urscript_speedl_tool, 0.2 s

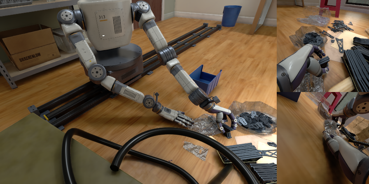R 180 719 640, 27 96 -8, 91 -29 -30, 31, tips 55 104 74, 26 144 96, 4 155 99, -18 146 96, -40 123 85. L 416 632 515, 21 77 -61, -95 1 -31, 44, tips 15 -17 124, 24 -76 125, 6 -76 126, -10 -40 66, -22 -39 60. Base. Camera 676, -3 59 81, 100 6 0

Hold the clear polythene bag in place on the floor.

speedl(in_tool([0.004, -0.001, -0.003, 0.02, -0.01, 0.02]), a=5) # right
rq_move(179) # right
set_thumb([0.000, 0.000, 0.000]) # right
set_index([0.001, 0.005, -0.011]) # right
set_middle([0.000, 0.000, 0.000]) # right
set_ring([0.000, 0.000, 0.000]) # right
set_little([0.000, 0.000, 0.000]) # right
speedl(in_tool([-0.009, -0.002, 0.008, 0.00, 0.00, 0.00]), a=5) # left
rq_move(139) # left
set_thumb([0.000, 0.000, 0.000]) # left
set_index([0.000, 0.000, 0.000]) # left
set_middle([0.000, 0.000, 0.000]) # left
set_ring([0.000, 0.000, 0.000]) # left
set_little([0.000, 0.000, 0.000]) # left
set_base([0.000, 0.000, 0.00])
